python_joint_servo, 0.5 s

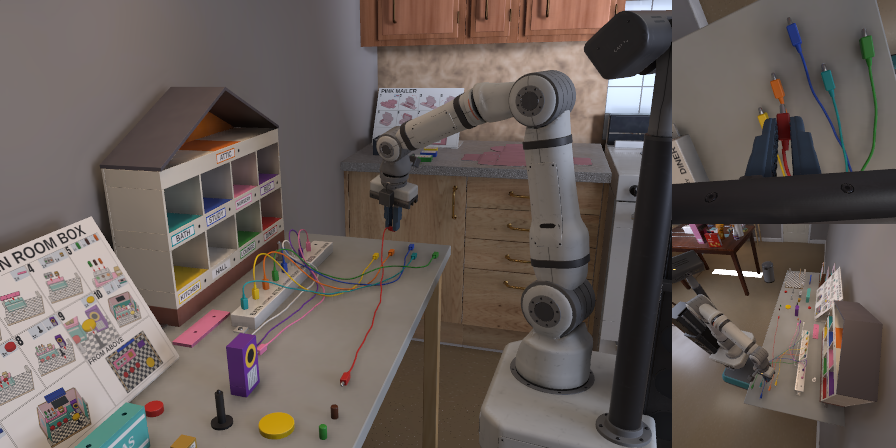R joints 19 4 111 -13 55 87, 479 -188 97, 12 -23 -97, -98 15 -16, 11. Torso joints 318. Base. Camera -14 1152 562, 42 -86 -31, -90 -43 -3
arm.servo_j([0.334, 0.067, 1.940, -0.225, 0.955, 1.523])
arm.gripper.move(0.011)
torso.move(0.318)
base.move(0.000, 0.000, 0.000)

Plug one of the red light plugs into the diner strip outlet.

arm.servo_j([0.488, 0.276, 1.698, 0.396, 0.980, 1.392])
arm.gripper.move(0.000)
